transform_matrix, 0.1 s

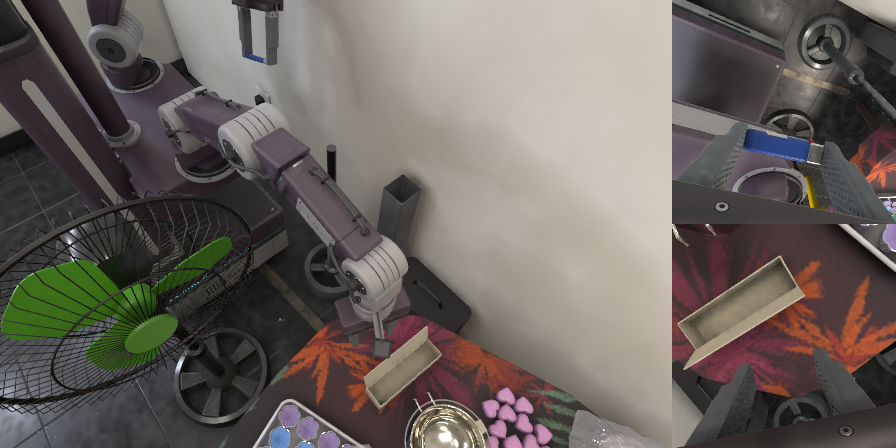R 81 -705 139, 3 -4 -100, -93 37 -5, 56. L 274 -108 320, -28 -22 -93, 20 -96 17, 70. Camera -121 -847 869, 35 42 -84, 76 -65 0
right matrix: -0.368 -0.929 0.034 0.081 -0.930 0.366 -0.040 -0.705 0.025 -0.046 -0.999 0.139; gripper: 0.056
left matrix: 0.938 0.203 -0.281 0.274 0.141 -0.964 -0.223 -0.108 -0.317 0.170 -0.933 0.320; gripper: 0.070

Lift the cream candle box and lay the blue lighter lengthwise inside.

right matrix: -0.232 -0.973 0.011 0.071 -0.964 0.229 -0.132 -0.736 0.126 -0.041 -0.991 0.127; gripper: 0.060
left matrix: 0.900 0.309 -0.308 0.269 0.268 -0.948 -0.170 -0.092 -0.345 0.071 -0.936 0.321; gripper: 0.060
